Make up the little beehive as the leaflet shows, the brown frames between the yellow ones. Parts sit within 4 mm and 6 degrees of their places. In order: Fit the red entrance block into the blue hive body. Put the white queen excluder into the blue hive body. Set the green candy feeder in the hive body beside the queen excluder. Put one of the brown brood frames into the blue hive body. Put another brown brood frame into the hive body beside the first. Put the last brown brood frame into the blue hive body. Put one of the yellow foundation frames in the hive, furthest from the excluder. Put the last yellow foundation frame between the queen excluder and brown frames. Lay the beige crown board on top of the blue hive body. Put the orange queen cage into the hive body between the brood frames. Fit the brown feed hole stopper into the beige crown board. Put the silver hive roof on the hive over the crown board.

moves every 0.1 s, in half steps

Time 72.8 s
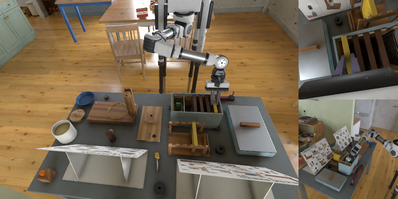C548 R575680396495590458401501512016e494609448

R502518499494500500500
R500518500
R500512500
R500506500
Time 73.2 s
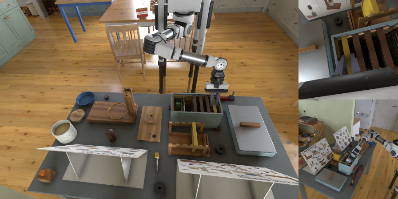C548 R575683396495589455401501512016e494610447

R500504500
hold
hold
R500502500501500502510
R500502500501500502505
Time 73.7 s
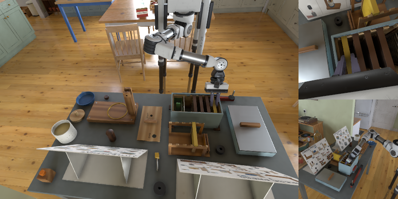C548 R575683396494589455401500512016e494610447

hold
hold
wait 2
R500498500
hold
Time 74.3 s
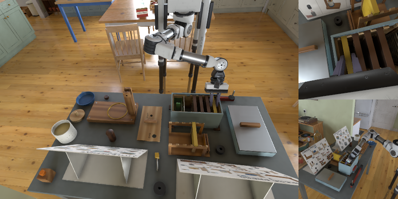C548 R575683396494589455401500512021e494610447

hold
hold
R500454500
R496416495500500500503
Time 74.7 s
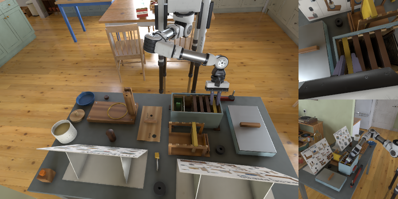C548 R575677395494589455401500512021e494608448

R473430467
R449474436
R435498417
R433502416500498500500
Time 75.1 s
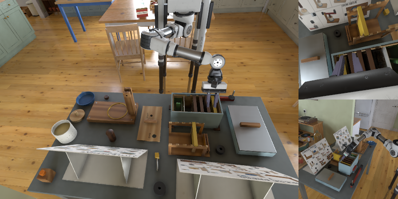C548 R565671382494589456401500512024e490605451

R435500417
R433500418
R435506417
R435512417
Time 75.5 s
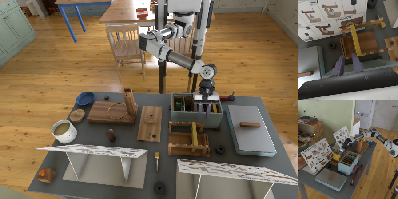C548 R551672365495589456401500511024e488609452

R436520419498498501500
R441524426
R463518452
hold
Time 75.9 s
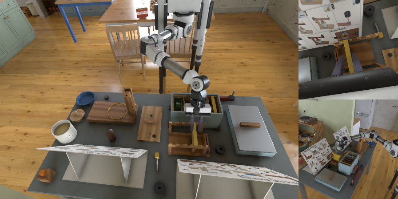C548 R541676353495589455401500510024e489614451

hold
hold
hold
hold
R500524500
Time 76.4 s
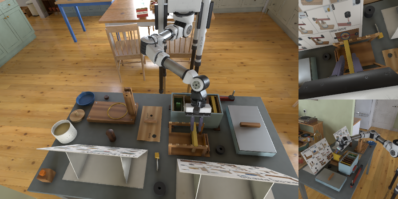C548 R541676353495589455401500510024e489614451

R500546500
R500554500
R502540499
R500522500
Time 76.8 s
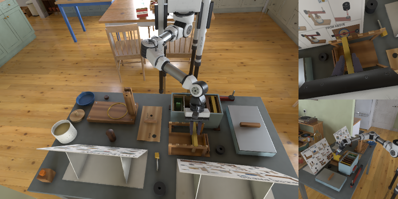C548 R541685353495589455401500510024e489618450

R500508500
hold
R500498500500500500476
hold
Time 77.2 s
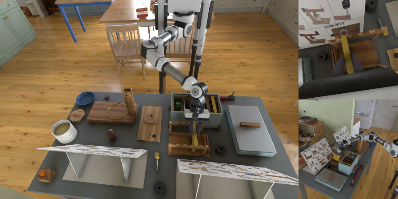C548 R541686353495589455401500510023e489619450

R500500500
hold
hold
hold
R500456500
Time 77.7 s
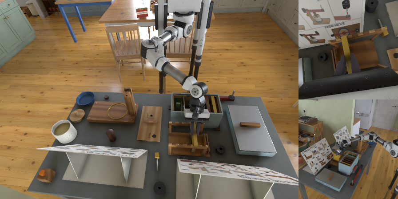C548 R541686353495589455401500510016e489619450

R500412500
R501386502
R501388502
R500390500
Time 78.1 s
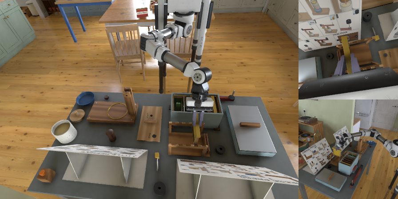C548 R541663353495589455401500510016e489609451

R500396506
R499420543
R497448584
R498470610500502500500
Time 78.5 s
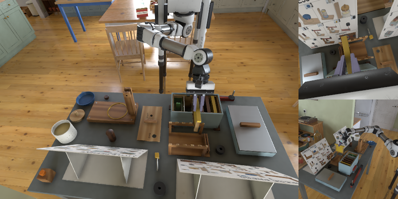C548 R541648365495589454401500511016e486599457

R498484616
R500498615
R498508616
R497520614502502499500
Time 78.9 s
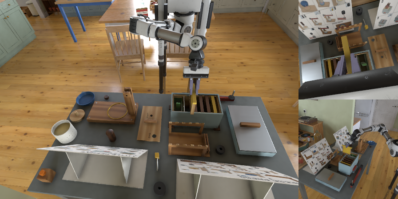C548 R541647389495589454401500511016e476594471

R498528605
R499522566
R501512525
hold
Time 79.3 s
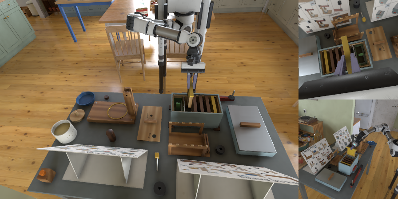C548 R541650400494589455401500512016e471594479

hold
R500520500
R500544500
R502572499502500499500
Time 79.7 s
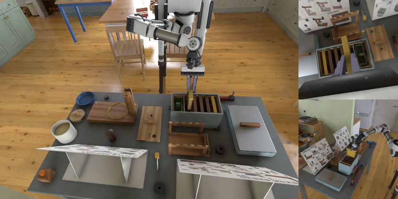C548 R541657400494589455401500512016e471596478

R503588501506500500500
R501596502506500500500
R501592502504500499500
R501566502502500499500
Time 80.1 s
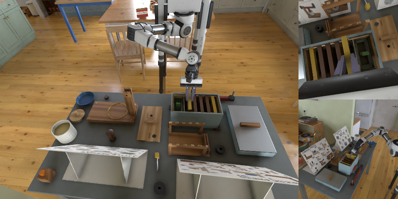C548 R541676400495591459401500512016e470604474

R500534500
R499514498
R499508496
R499508498
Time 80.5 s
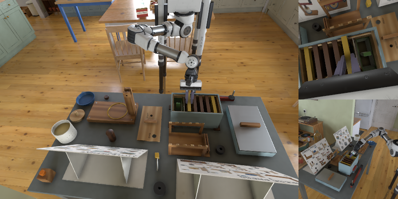C548 R541679400495591459401500512016e470607473

R500510500496500501500
R500514500494500500500
R501516502494500500500
R501516502
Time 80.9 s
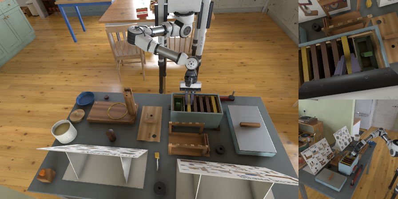C548 R541682400494589455401500512016e470609473

R500512500
R500508500
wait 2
R500504500500500500510
R500502500500500500507
hold
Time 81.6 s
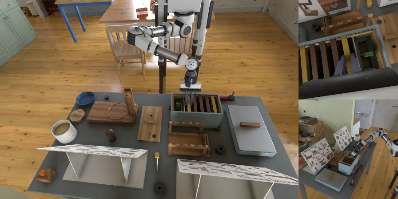C548 R541683400494589455401500512016e470610473

hold
hold
hold
hold
hold
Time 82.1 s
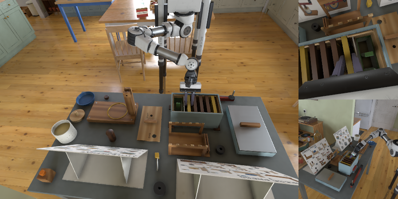C548 R541683400494589455401500512023e470610473

R500454500
R496414500502496499505
R476422498506480500500
R453460494513460500510
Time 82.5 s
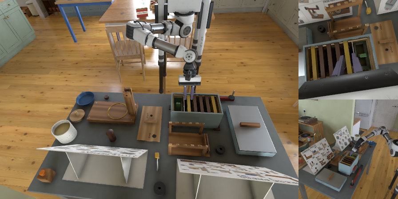C548 R538670400499590457400500503023e469604477

R439482491515450501500
R437486491516448503509
R438488493515448505500
R435490492515448505503
